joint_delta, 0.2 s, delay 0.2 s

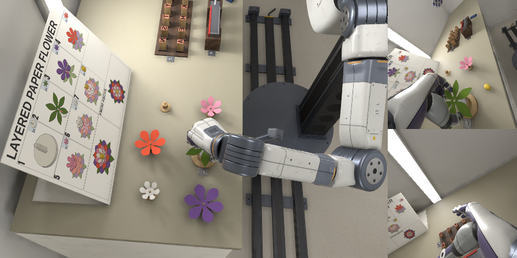R joints 104 33 -82 136 -123 90 -17, 457 0 260, 37 70 -61, 77 -59 -22, 96, tips 15 -12 123, 21 106 124, 4 106 125, -13 107 122, -28 104 102. L joints -8 57 33 103 95 -92 -59, 409 468 71, 11 -1 -99, -50 86 -6, 33, tips 15 -14 124, 15 -80 125, 6 -44 72, -10 -41 65, -22 -39 59. Torso joints 629. Camera 446 832 856, 0 -46 -89, -100 -7 4

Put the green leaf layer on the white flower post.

L506507483489504497500498t500499500i500502500m500500500r500500500l500500500
